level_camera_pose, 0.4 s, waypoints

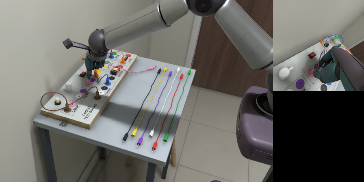R -141 641 918, -15 99 -2, -10 0 99, 0, tips 15 36 125, 17 54 126, 6 43 74, -10 40 66, -21 39 60. Base. Camera 1534, 4 61 79, 100 -7 0
R465660480485599498490500599000t500500500i500500500m500500500r500500500l500500500 B500500500

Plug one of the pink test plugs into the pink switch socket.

R465662480485599498490500599000t501512496i502486496m501500497r500500497l501500497 B499500500
